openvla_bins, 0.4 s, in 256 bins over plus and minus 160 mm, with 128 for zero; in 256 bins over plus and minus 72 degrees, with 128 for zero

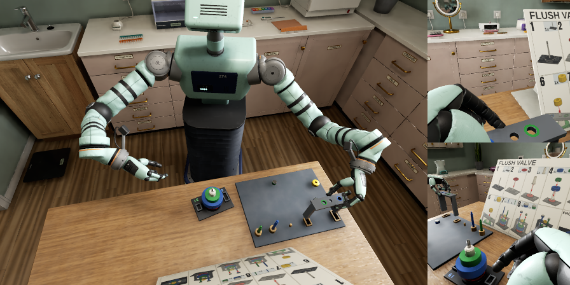R -164 88 713, 61 12 78, 56 64 -53, 18, tips 12 18 104, 13 60 105, 5 37 63. L 362 174 679, -69 58 43, -23 -74 63, 16, tips 13 -19 104, 12 -58 105, 5 -38 53. Base. Camera 772, 1 -64 -77

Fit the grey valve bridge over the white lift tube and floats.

128 128 128 128 128 128 56 128 128 128 128 128 128 128 128 128 69 94 101 128 125 125 3 128 128 128 128 128 128 128 128 128 128 128 128
